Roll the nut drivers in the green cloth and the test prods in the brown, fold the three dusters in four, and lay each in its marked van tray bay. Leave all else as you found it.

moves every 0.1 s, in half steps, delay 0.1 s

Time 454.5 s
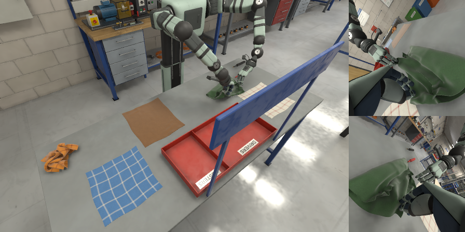C545 R581673477506600494570501572000t511534605i519544606m502545606r489538602e510578474 L611673504503600495577500564013t511473604i520446607m503449606r489448603e630576572

R499500503 L499504490501508504500i498494499m500493500r500492499
R499500503 L499502490501508504500i499498499
R500502500 L498504488501508502500t501500501i499501499
L497506490
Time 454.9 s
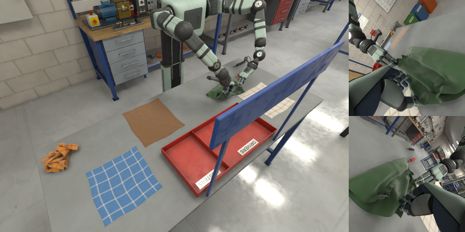C545 R582673477506600494570501572000t511534605i519544606m502545606r489538602e511579474 L612675501500600496581502559033t512484604i518438606m503438606r489438602e629579567

L498506492500502500500
L498506494
L496506495
L498506494
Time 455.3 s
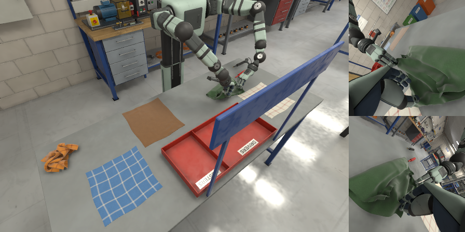C545 R582674477506600494570501572000t511534605i519544606m502545606r489538602e511579474 L612676500500600496581502558032t512483605i518439606m503438606r489438602e628580566

L499508496
L499508496
L498508494
R499502503 L497508497
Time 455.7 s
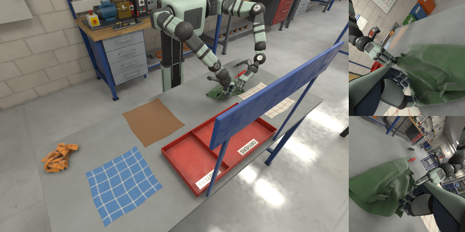C545 R582673477506600494570501572000t511534605i519544606m502545606r489538602e511579474 L612678498500600496581502558032t512483605i518439606m503438606r489438602e627582565

R501504502 L498510501
R503506501 L499512503
R503506503 L499514503
L498512501
